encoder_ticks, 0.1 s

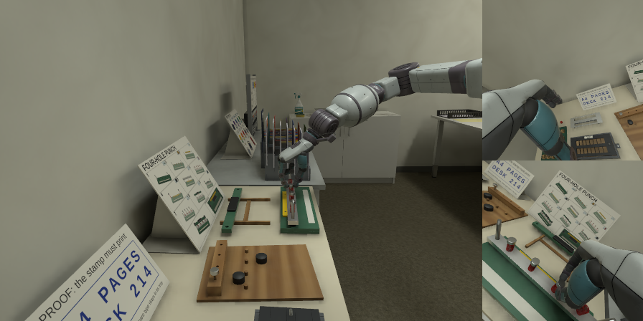R joints 103 92 -96 116 55 -39 42, 610 -522 89, 4 0 -100, 100 -1 4, 5, tips 21 41 153, 24 77 154, 9 55 80. L joints 136 41 -71 99 76 -103 61, 725 149 589, 0 0 -100, -99 -12 0, 119, tips 22 14 152, 30 -130 154, 6 -130 154. Torso joints 449. Camera 868 541 479, -7 -96 -26, -100 8 -4
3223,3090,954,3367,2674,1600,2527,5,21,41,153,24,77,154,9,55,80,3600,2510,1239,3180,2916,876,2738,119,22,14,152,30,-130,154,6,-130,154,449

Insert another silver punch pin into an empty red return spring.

3223,3090,954,3367,2674,1600,2527,6,21,40,153,24,78,155,9,55,80,3600,2510,1239,3179,2916,876,2738,119,22,14,152,30,-130,154,6,-130,154,449
